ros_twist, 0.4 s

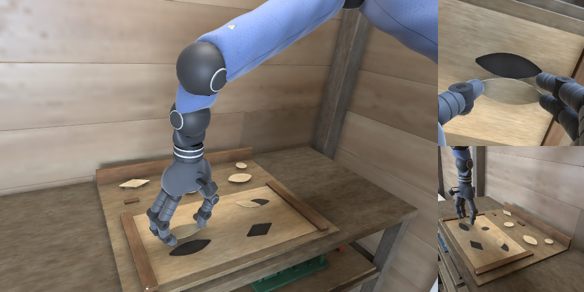R 589 166 60, 1 0 -100, -12 99 0, 70, tips 0 -47 176, 15 41 177, -15 50 178. Camera 125 403 499, 76 -51 -41, -52 -85 9

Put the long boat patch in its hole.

twist: {linear: {x: -0.064, y: -0.010, z: -0.043}, angular: {x: 0.00, y: 0.00, z: 0.00}}
gripper: {position: 0.056}
thumb: {thumb_x: 0.000, thumb_y: -0.003, thumb_z: 0.001}
index: {index_x: 0.000, index_y: 0.003, index_z: 0.001}
middle: {middle_x: 0.000, middle_y: 0.004, middle_z: 0.002}
